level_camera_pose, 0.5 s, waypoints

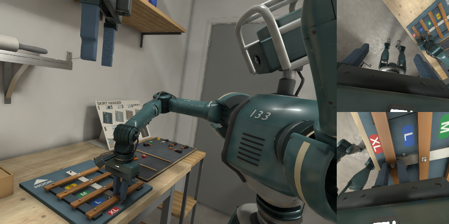R -116 387 606, 0 100 -1, -87 0 49, 21. L -125 -30 351, 0 100 0, -9 0 100, 110. Base. Camera 425, 2 15 99, 99 -13 0
R471597401500600499413500549021 L469493338500600500491500600110 B500500500

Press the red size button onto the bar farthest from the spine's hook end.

R471597401500600499413500549035
